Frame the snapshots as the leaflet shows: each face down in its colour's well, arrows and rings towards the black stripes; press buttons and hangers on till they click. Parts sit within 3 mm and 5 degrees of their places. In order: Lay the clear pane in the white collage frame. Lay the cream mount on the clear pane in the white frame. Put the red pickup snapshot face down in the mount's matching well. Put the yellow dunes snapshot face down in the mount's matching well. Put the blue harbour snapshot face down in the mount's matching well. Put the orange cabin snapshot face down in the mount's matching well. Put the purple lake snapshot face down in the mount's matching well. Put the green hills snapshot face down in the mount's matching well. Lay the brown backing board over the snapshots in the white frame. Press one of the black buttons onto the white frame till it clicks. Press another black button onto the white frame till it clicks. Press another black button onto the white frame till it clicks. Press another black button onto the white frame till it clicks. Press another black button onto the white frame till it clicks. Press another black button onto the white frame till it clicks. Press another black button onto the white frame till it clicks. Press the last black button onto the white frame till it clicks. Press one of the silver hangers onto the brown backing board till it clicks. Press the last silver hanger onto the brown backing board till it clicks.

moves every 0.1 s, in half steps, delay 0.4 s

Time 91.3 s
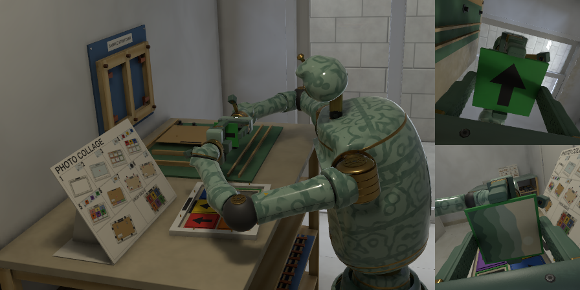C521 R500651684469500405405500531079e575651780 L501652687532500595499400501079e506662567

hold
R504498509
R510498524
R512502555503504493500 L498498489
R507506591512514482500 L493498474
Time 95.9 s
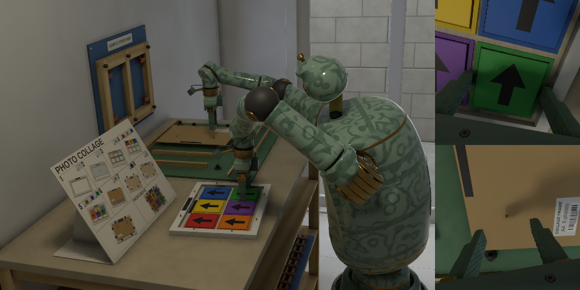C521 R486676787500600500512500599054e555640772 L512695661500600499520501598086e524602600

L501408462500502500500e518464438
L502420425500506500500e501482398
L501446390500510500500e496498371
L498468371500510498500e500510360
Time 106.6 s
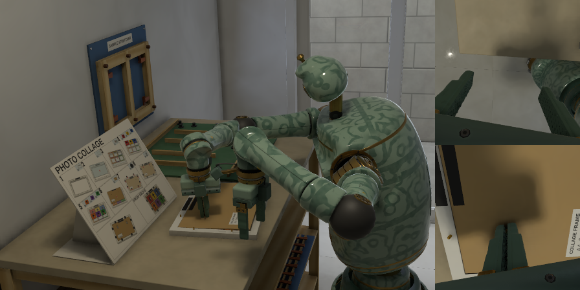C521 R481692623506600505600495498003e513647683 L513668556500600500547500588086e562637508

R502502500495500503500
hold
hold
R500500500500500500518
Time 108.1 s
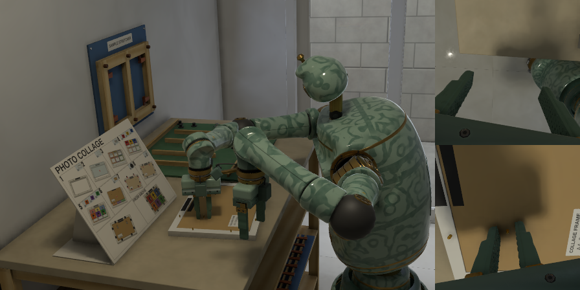C521 R480692623501600500600499498021e512650687 L513668556500600500547500588086e562637508

R513466612500452500500
R515480625500446500500
R515484627500446500500e518492621
R517486625502446498500
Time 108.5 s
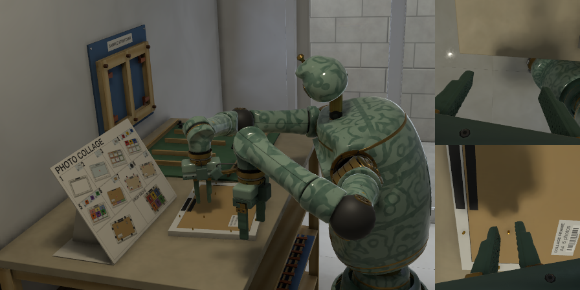C521 R481681631500600500599500511021e511643693 L513668556500600500547500588086e562637508

R517490627502446498500
R515492627502446498500
R515492627500444498500
R515496627500444500500
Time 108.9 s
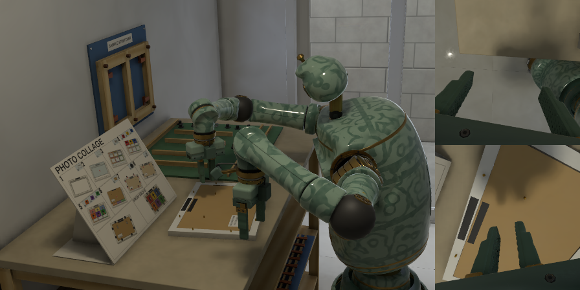C521 R484677657500600499588501547021e513639718 L513668556500600500547500588086e562637508

R515498627502446500500
R517502627502446498500
R515506623502446498500
R515520613500452500500
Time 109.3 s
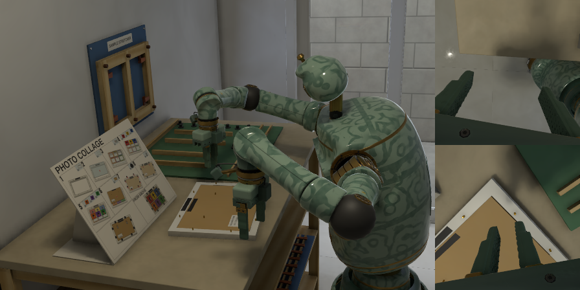C521 R486675683500600499562500578021e522636741 L513668556500600500547500588086e562637508

R512532596500460500500
R508538556502476500500
R503534519
R502520502
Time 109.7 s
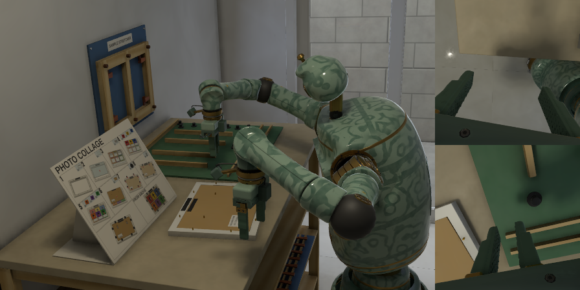C521 R489676710500600500527500596021e537635759 L513668556500600500547500588086e562637508

hold
R500500500500500500500
hold
R500502498
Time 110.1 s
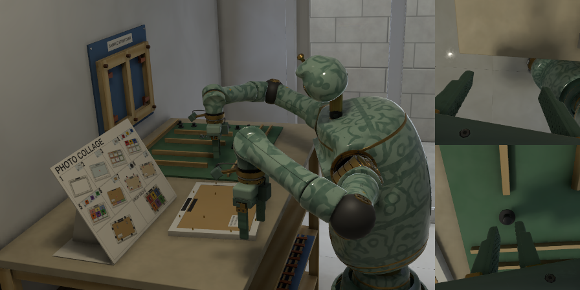C521 R490684720500600500513500599021e545639767 L513668556500600500547500588086e562637508

R502514498
R502526500
R502534500
R500536498
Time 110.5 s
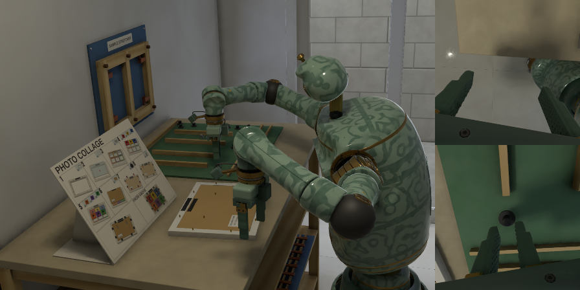C521 R490684720500600500513500599021e545639767 L513668556500600500547500588086e562637508

R502530498
R502520500
R502510500
R500502500
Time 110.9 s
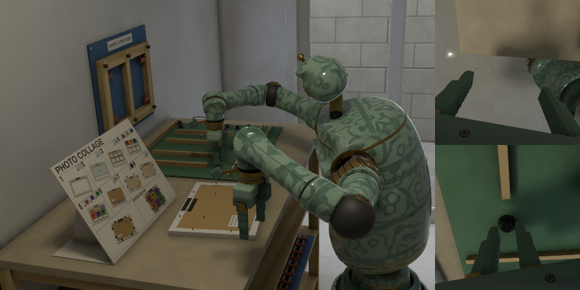C521 R490690720500600500513500599021e545642767 L513668556500600500547500588086e562637508

hold
hold
R500500500500500500479
hold
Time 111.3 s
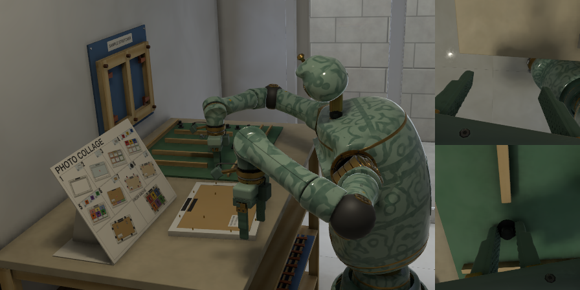C521 R490694720500600500513500599021e545644767 L513668556500600500547500588086e562637508

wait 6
R500490500
R500470500
R501448482500494500500
R502432447500486500500
R503438409500478500500
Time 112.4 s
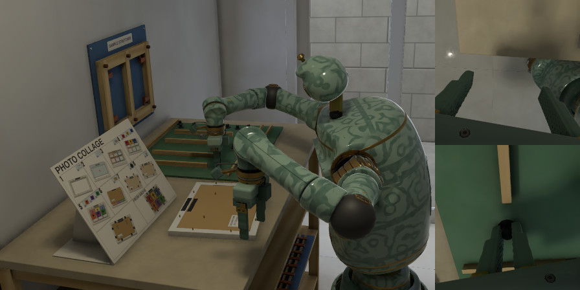C521 R490694720500600500513500599013e545644767 L513668556500600500547500588086e562637508

R502462380500472500500
R503488368500468500500
R503508368498466500500
R503524399498474500500
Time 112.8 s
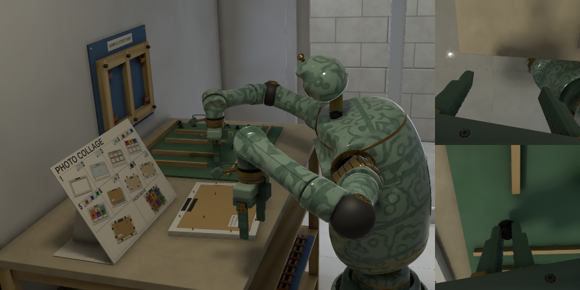C521 R490684715500600500508500600013e542639765 L513668556500600500547500588086e562637508

R502538447498488500500
R503536486
R502518500
hold
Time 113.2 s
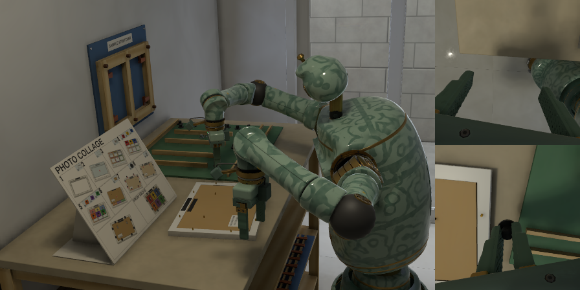C521 R491680689500600501485499599013e528635750 L513668556500600500547500588086e562637508

hold
R492508500
R485518501
R490520500
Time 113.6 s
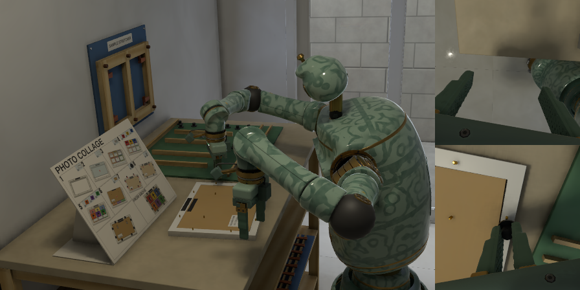C521 R491687682500600500480500598013e524639746 L513668556500600500547500588086e562637508

R498516500
R500508500
hold
R500500500
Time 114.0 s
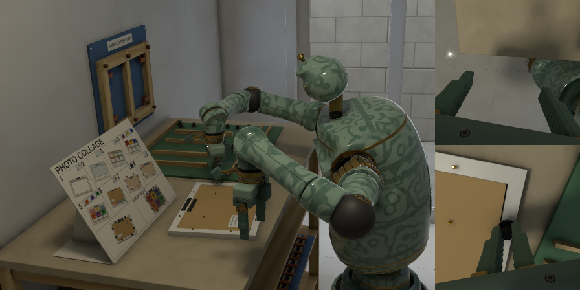C521 R490688682501600500480500598013e524640745 L513668556500600500547500588086e562637508

hold
hold
R502506500
R502512500
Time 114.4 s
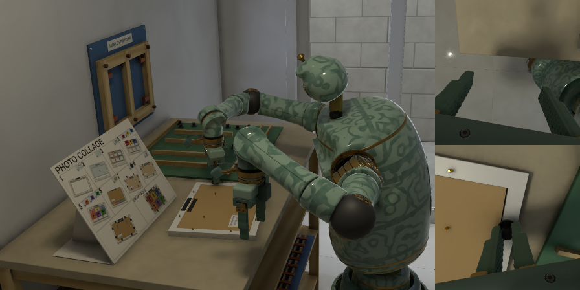C521 R489691682500600500480500598013e524641745 L513668556500600500547500588086e562637508

R500516500
R500520500
R500522500
hold
hold
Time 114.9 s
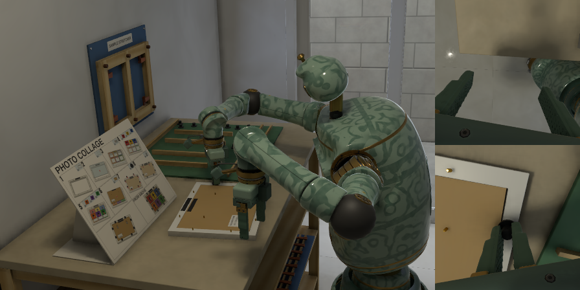C521 R489692682500600500480500598013e524642745 L513668556500600500547500588086e562637508

hold
R500512500
R500504500
R500498500
R500494500
hold
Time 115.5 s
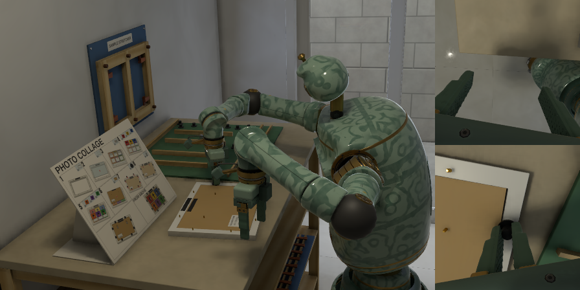C521 R489692682500600500480500598013e524642745 L513668556500600500547500588086e562637508

R502494500
hold
hold
R502496500500500500510
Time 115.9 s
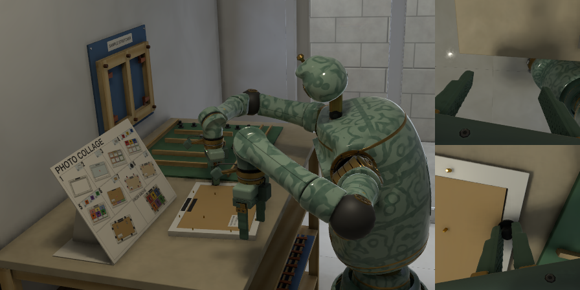C521 R489692682500600500480500598013e524642745 L513668556500600500547500588086e562637508

R502496500500500500508
hold
hold
hold
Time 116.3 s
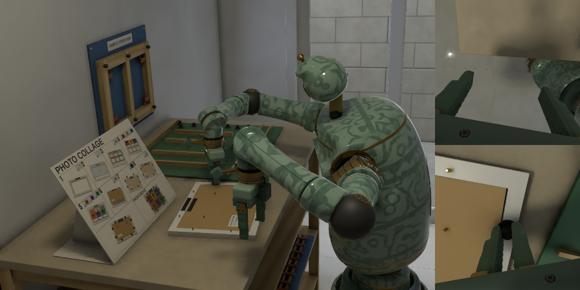C521 R489692682500600501480500598014e524642745 L513668556500600500547500588086e562637508

hold
R500490500
R500472500
R505452517500506500500
R511438549500514500500
R519442583500522500500
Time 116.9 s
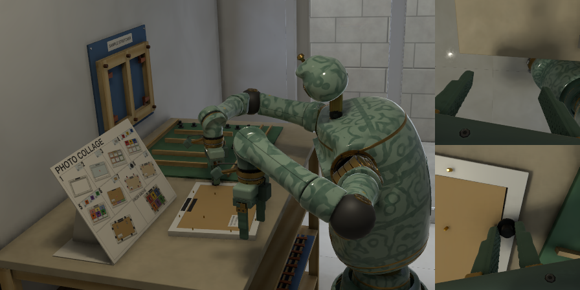C521 R489691682500600501480500598021e524641745 L513668556500600500547500588086e562637508

R524460610500530500500
R525476625500534500500
R526484631500536500500
R528488632500536498500
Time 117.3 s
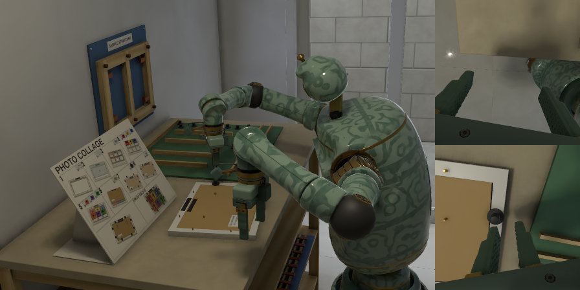C521 R490680689500600500487500599021e527636748 L513668556500600500547500588086e562637508

R528492632502536498500
R528494632502536498500
R528498632502536498500
R528500632502536500500
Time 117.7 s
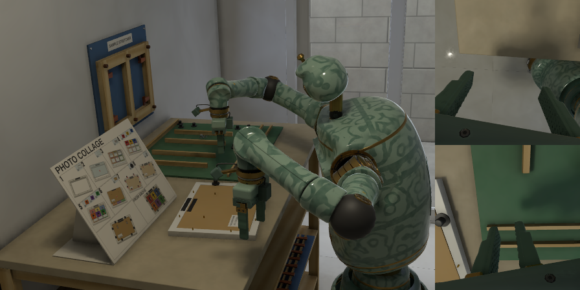C521 R495675715500600499512501599021e543635764 L513668556500600500547500588086e562637508

R528504632502536500500
R527514625502534498500
R525528615502530498500
R516538585502522498500
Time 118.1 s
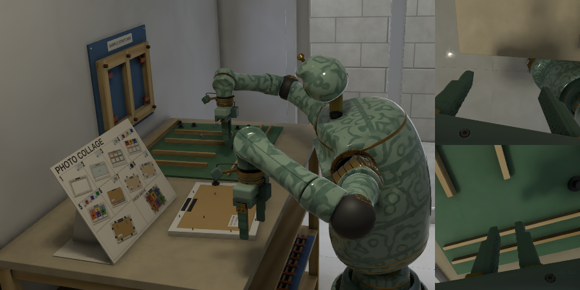C521 R501674743500600499538501593021e561638775 L513668556500600500547500588086e562637508

R508542544502512500500
R502532513
R502516500
hold
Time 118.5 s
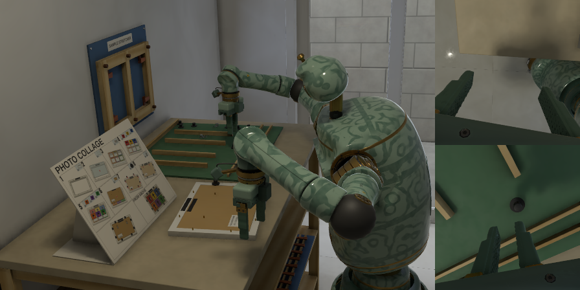C521 R506678767500600499558501581021e574643779 L513668556500600500547500588086e562637508

hold
hold
R500514500
R500530498
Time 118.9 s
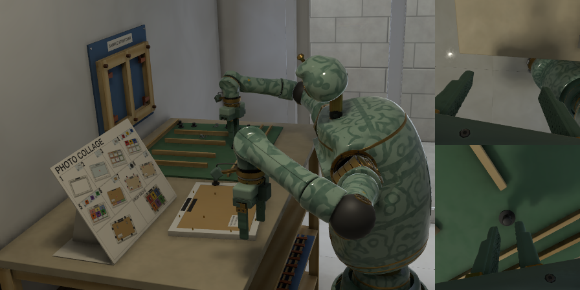C521 R506684771500600500561500580021e576645780 L513668556500600500547500588086e562637508

R500536498
R500534498
R502530498
R502522500
R502512500
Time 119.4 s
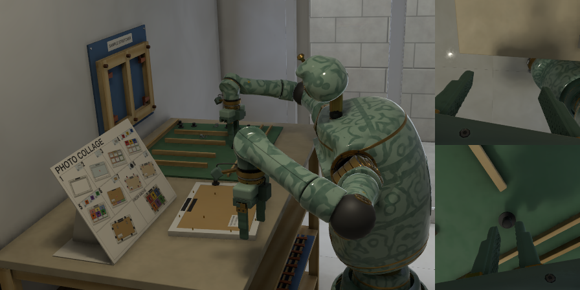C521 R506687770500600500560500580021e577646780 L513668556500600500547500588086e562637508

hold
hold
R500500500500500498479
hold
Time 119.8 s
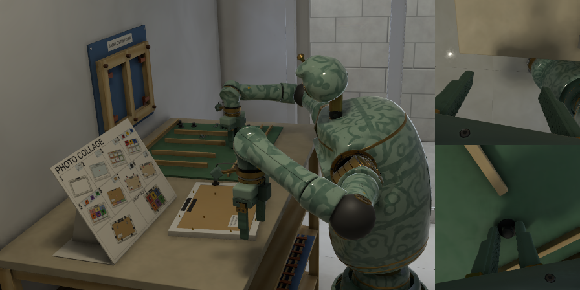C521 R506694770500600500560500580021e578648780 L513668556500600500547500588086e562637508

R500500500500500500500
hold
hold
hold
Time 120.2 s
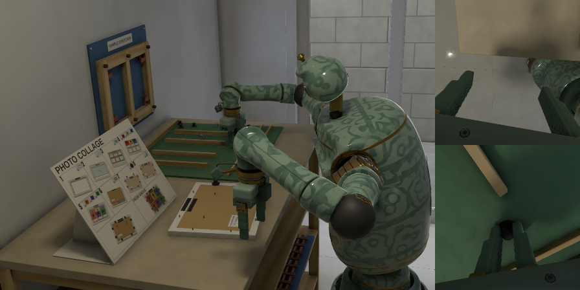C521 R506694770501600500560500580013e577648780 L513668556500600500547500588086e562637508

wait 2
R502490500
R502472500
R501450482500494500500
R505432450500484500500
R510436414500474500500
R513458387500466500500
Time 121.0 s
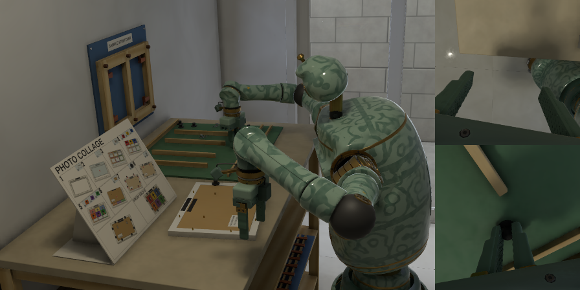C521 R506693770500600500561500580013e577648780 L513668556500600500547500588086e562637508

R516478371498462500500e467478494
R516486363498458500500e456474487
R518488363498458500500
R518492361498458500500
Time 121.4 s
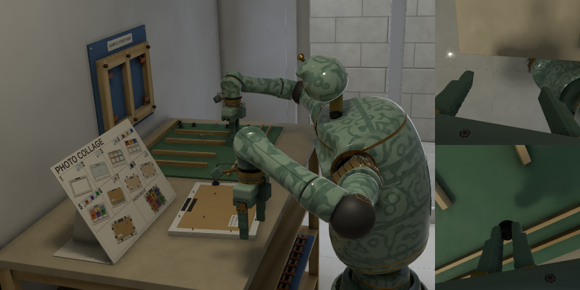C521 R508680757500600501549500587013e575645780 L513668556500600500547500588086e562637508

R518496361496458499500
R518498363496458497500
R518502363498458498500
R518506363498460500500e403478431
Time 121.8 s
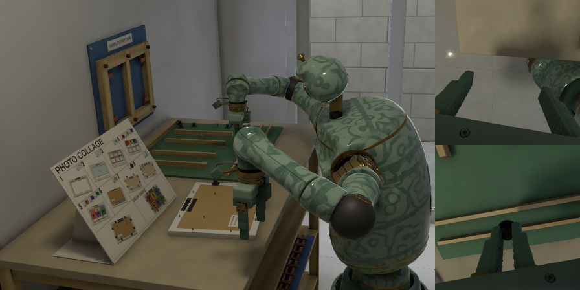C521 R511677729500600501521499598013e566640777 L513668556500600500547500588086e562637508

R518512365496460499500e405486421
R516520371496462499500
R512530403496472499500
R508538449498484500500
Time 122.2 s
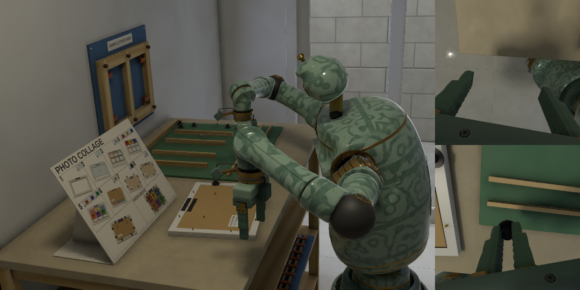C521 R515677701500600502490498600013e547635767 L513668556500600500547500588086e562637508

R505534485
hold
hold
hold
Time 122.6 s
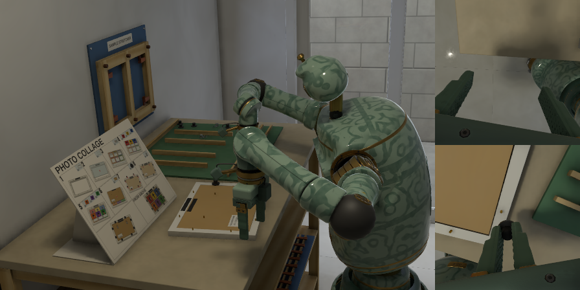C521 R518682678501600501467499594013e529634750 L513668555500600500547500588086e562637508

R492508499
R484518497
R486522497
R494520497
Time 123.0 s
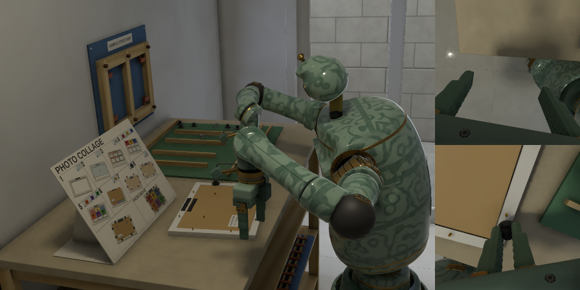C521 R518686677501600500466500594013e527636749 L513668556500600500547500588086e562637508

R498514498
R500512500
hold
hold
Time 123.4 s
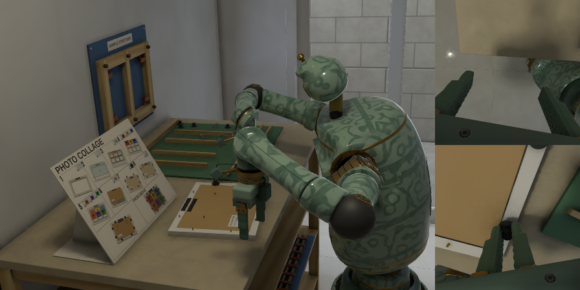C521 R516689677501600500466500594013e526638748 L513668556500600500547500588086e562637508

hold
R502506500
R502514500
R502518500
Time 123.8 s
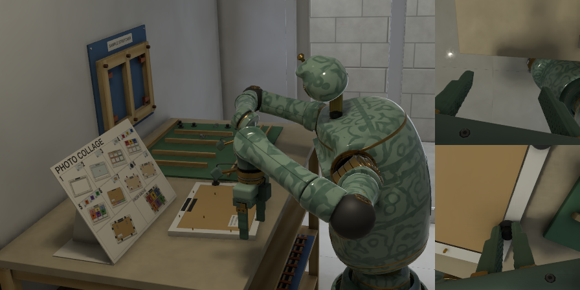C521 R516691676501600500466500594013e526640748 L513668556500600500547500588086e562637508

R502524500
R502524500
hold
hold
R502516500
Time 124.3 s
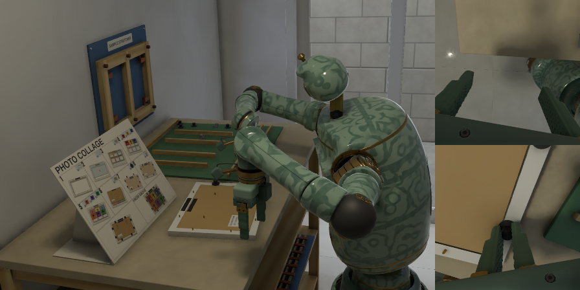C521 R516692676500600500466500594013e526640748 L513668556500600500547500588086e562637508

R502508500
R502500500
R502494500
hold
hold
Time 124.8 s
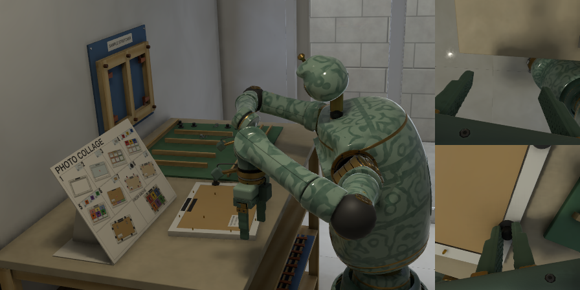C521 R516692676500600500466500594013e526640748 L513668556500600500547500588086e562637508

hold
R500496500
R500496500498500500510
R502496500498500500508
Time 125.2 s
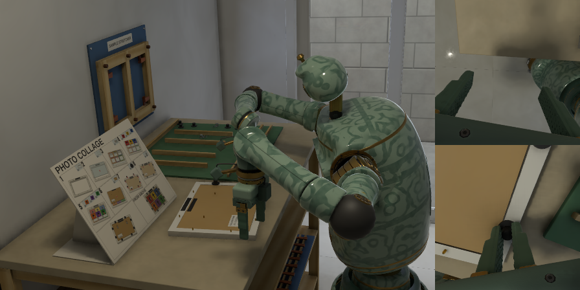C521 R516692676500600501466499594013e526640748 L513668556500600500547500588086e562637508

hold
R502500500500500500500
R500500500
hold
R500496500
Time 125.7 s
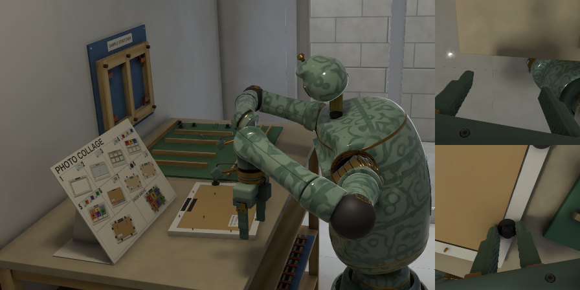C521 R516691676500600500466500594021e526639748 L513668556500600500547500588086e562637508

R502482500
R501464504500502500500
R500446533499508504500
R498440567499518508500
R497454601498526512500
R497474622497532514500
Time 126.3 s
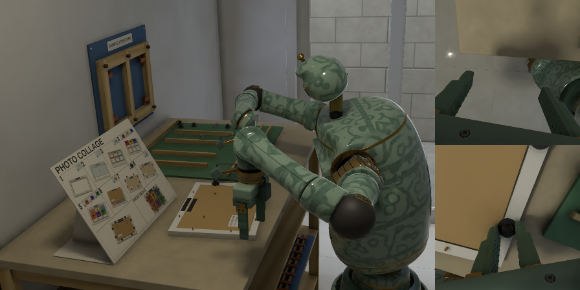C521 R516690677500600500466500594021e526639748 L513668556500600500547500588086e562637508

R497486632499534516500
R499488634501534516500
R499490634501536516500
R497492634503536515500
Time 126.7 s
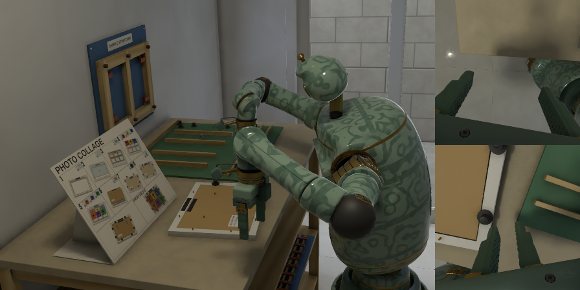C521 R515679689495600499478500597021e537634759 L513668556500600500547500588086e562637508

R497494634505534515500
R499494636505534515500
R498496638505536515500
R500496638508536514500
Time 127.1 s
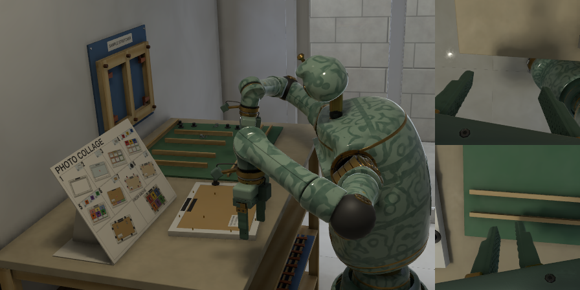C521 R514676717483599500503501600021e563639776 L513668556500600500547500588086e562637508

R500496638510536514500
R500496638510536514500
R500498638510536514500e539520499
R500498638512536512500e529518499
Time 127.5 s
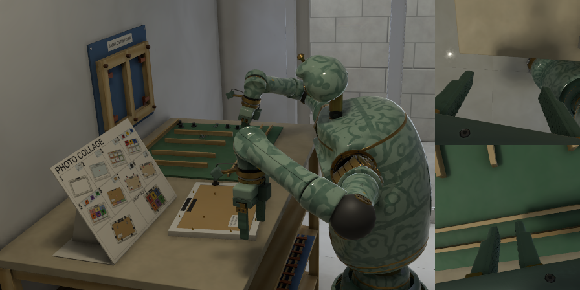C521 R513675746473596507528501596021e584647781 L513668556500600500547500588086e562637508

R500500640514536513500e518512499
R500500638514536513500e512506500
R502502639514536513500e506502499
R502508637514534511500e500500500
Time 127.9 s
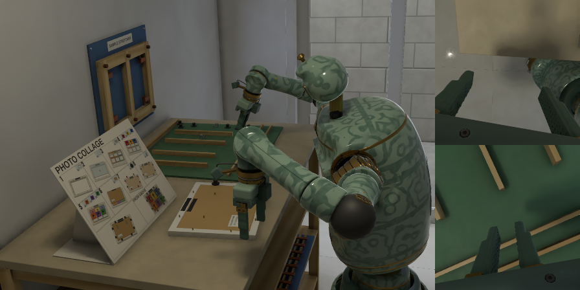C521 R513674774467592519552501586021e596652781 L513668556500600500547500588086e562637508

R504520627513532509500e494500501
R504530609513528509500e492502500
R502536565509516506500e496506499 Le498502498
R499536524
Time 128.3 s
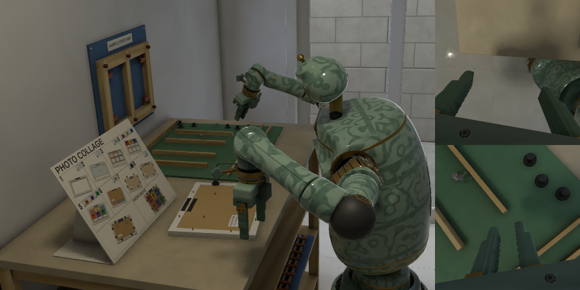C521 R512674804466587535572500569021e599653780 L513668556500600500547500588086e562637508

R499522504
hold
hold
hold
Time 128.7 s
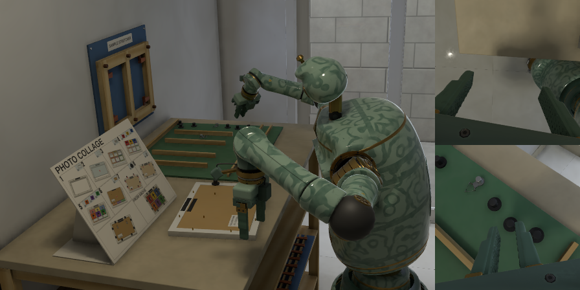C521 R513681825469583547584500555021e598654780 L513668556500600500547500588086e562638508

R497514507
R491528515500502500500
R489534514
R492530509
